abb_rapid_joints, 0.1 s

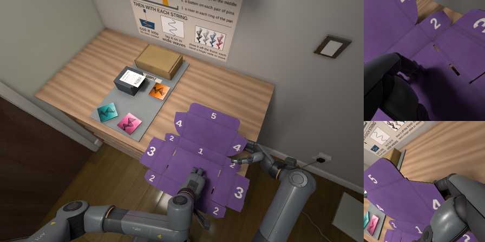R joints 31 13 16 77 67 -87 37, 647 -172 996, -23 95 -23, 89 11 -43, 80, tips 16 -2 123, 28 95 125, 6 95 125, -17 95 121. L joints 31 15 -64 102 1 -86 69, 481 -79 879, -2 0 -100, -99 10 2, 96, tips 17 14 121, 29 -107 123, 6 -109 124, -18 -108 120. Torso joints 713. Base. Camera 403 -69 1636, 41 19 -89, 36 -93 -3
T_ROB_R: MoveAbsJ [31.4,13.3,16.2,76.6,66.5,-87.4,37.2], vmax, fine, tool0;
T_ROB_R: g_MoveTo 80.1;
T_ROB_R: Set_thumb [16.4,-1.9,123.4];
T_ROB_R: Set_index [27.9,94.5,124.7];
T_ROB_R: Set_middle [5.6,94.8,124.6];
T_ROB_R: Set_ring [-16.9,94.9,121.2];
T_ROB_L: MoveAbsJ [30.5,14.7,-64.4,101.7,0.5,-85.7,68.9], vmax, fine, tool0;
T_ROB_L: g_MoveTo 96.0;
T_ROB_L: Set_thumb [16.7,13.9,121.4];
T_ROB_L: Set_index [29.2,-107.0,123.1];
T_ROB_L: Set_middle [5.6,-109.4,123.6];
T_ROB_L: Set_ring [-18.1,-107.8,119.7];
Set_torso [712.7];
Set_base [0.0,0.0,0.0];

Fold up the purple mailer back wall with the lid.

T_ROB_R: MoveAbsJ [29.7,13.5,15.8,79.2,68.8,-88.9,29.0], vmax, fine, tool0;
T_ROB_R: g_MoveTo 79.1;
T_ROB_R: Set_thumb [16.5,-1.9,123.4];
T_ROB_R: Set_index [28.0,91.5,125.1];
T_ROB_R: Set_middle [5.6,95.0,124.6];
T_ROB_R: Set_ring [-16.7,94.5,121.2];
T_ROB_L: MoveAbsJ [30.2,14.5,-64.5,100.3,1.7,-85.0,68.7], vmax, fine, tool0;
T_ROB_L: g_MoveTo 95.9;
T_ROB_L: Set_thumb [16.7,17.9,119.2];
T_ROB_L: Set_index [29.6,-111.0,120.6];
T_ROB_L: Set_middle [5.6,-117.4,122.0];
T_ROB_L: Set_ring [-18.5,-112.5,118.2];
Set_base [0.1,0.0,0.0];
